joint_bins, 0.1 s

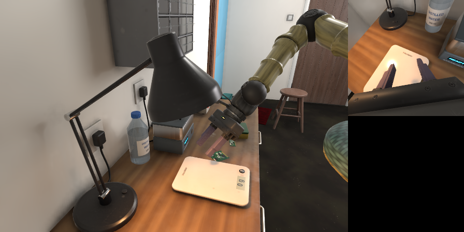R joints 19 71 60 129 -144 20 -115, 411 316 98, 8 69 -71, 99 -11 0, 55. Torso joints 721. Camera -63 646 471, 82 -39 -42, -43 -90 -2

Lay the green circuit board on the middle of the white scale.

136 126 121 127 129 116 117 153 130
